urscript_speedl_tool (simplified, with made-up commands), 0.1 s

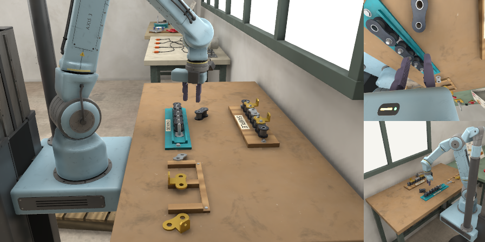R 45 332 943, -1 100 0, 95 1 -32, 30. Camera 422, 0 40 92, 100 0 0

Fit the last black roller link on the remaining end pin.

speedl(in_tool([0.150, 0.023, 0.065, 0.01, -0.02, 0.85]), a=5)
rq_move(137)
